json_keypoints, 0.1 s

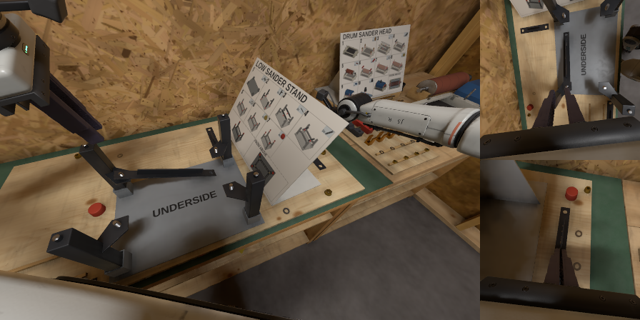R 697 -152 33, 43 25 -87, 50 -87 0, 3. L 367 338 285, 23 7 -97, -79 -57 -23, 22. Base. Head 9 49. Camera 147 12 506, 65 10 -75, 15 -99 0
{"right": {"points": [645.2, -181.7, 136.6, 691.4, -141.4, 32.8, 703.1, -161.7, 32.8]}, "left": {"points": [339.9, 330.2, 402.0, 350.3, 326.4, 280.7, 384.0, 350.4, 290.2]}, "base": [0.0, 0.0, 0.000], "head": [0.155, 0.853]}

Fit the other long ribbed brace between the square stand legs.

{"right": {"points": [645.9, -181.6, 157.5, 693.2, -142.7, 53.8, 703.2, -160.1, 53.8]}, "left": {"points": [339.6, 330.2, 402.2, 350.0, 326.4, 280.8, 383.7, 350.5, 290.4]}, "base": [0.0, 0.1, 0.000]}
